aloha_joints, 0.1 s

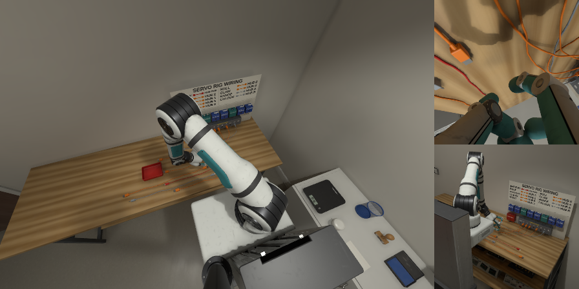R joints -32 54 112 117 -46 -18, 492 82 85, 21 -62 -75, 23 -71 66, 38, tips 0 28 100, 17 -6 147, 16 22 108, -15 20 107, -17 -6 147. Torso joints 875. Camera 10 166 949, 53 -19 -83, -33 -95 0
[-0.560, 0.943, 1.953, 2.043, -0.803, -0.323, 0.24, 0.000, 0.028, 0.100, 0.017, -0.006, 0.147, 0.016, 0.022, 0.108, -0.015, 0.020, 0.107, -0.017, -0.006, 0.147, 0.875]

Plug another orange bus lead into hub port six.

[-0.592, 0.984, 1.890, 2.237, -0.855, -0.325, 0.24, 0.000, 0.028, 0.100, 0.018, -0.006, 0.147, 0.016, 0.022, 0.108, -0.015, 0.021, 0.107, -0.017, -0.005, 0.147, 0.875]
